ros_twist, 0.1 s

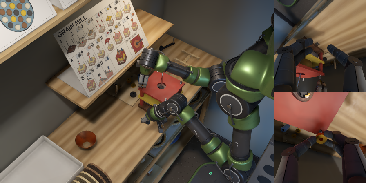R 575 54 192, 10 8 -99, -50 87 2, 16, tips 0 -17 145, 12 16 146, -12 16 146. L 416 188 142, 24 -25 -94, 71 71 -1, 32, tips 0 25 146, 12 -24 147, -12 -24 147. Base. Camera -57 991 1427, 38 -53 -76, -81 -59 1

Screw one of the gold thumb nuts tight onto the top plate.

right_twist: {linear: {x: -0.004, y: -0.004, z: -0.023}, angular: {x: 0.00, y: 0.00, z: 0.00}}
right_gripper: {position: 0.001}
right_thumb: {thumb_x: 0.000, thumb_y: 0.000, thumb_z: 0.000}
right_index: {index_x: 0.000, index_y: 0.000, index_z: 0.000}
right_middle: {middle_x: 0.000, middle_y: 0.000, middle_z: 0.000}
left_twist: {linear: {x: 0.000, y: 0.000, z: 0.000}, angular: {x: 0.00, y: 0.00, z: 0.00}}
left_gripper: {position: 0.032}
left_thumb: {thumb_x: 0.000, thumb_y: 0.000, thumb_z: 0.000}
left_index: {index_x: 0.000, index_y: 0.000, index_z: 0.000}
left_middle: {middle_x: 0.000, middle_y: 0.000, middle_z: 0.000}
cmd_vel: {linear: {x: 0.000, y: 0.000}, angular: {z: 0.00}}
